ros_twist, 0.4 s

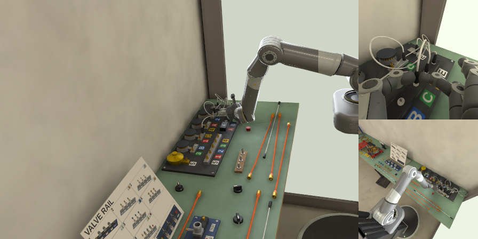R 703 -288 80, 51 -79 -34, -84 -54 2, 5, tips 0 -18 157, 30 95 176, 0 10 160, -30 95 176. Base. Camera 273 1548 1019, 33 -82 -46, -94 -32 -12

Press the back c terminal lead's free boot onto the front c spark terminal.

twist: {linear: {x: 0.007, y: -0.012, z: -0.018}, angular: {x: -0.05, y: -0.01, z: 0.00}}
gripper: {position: 0.000}
thumb: {thumb_x: 0.000, thumb_y: 0.000, thumb_z: 0.000}
index: {index_x: 0.000, index_y: 0.000, index_z: 0.000}
middle: {middle_x: 0.000, middle_y: 0.000, middle_z: 0.000}
ring: {ring_x: 0.000, ring_y: 0.000, ring_z: 0.000}
cmd_vel: {linear: {x: 0.000, y: 0.000}, angular: {z: 0.000}}
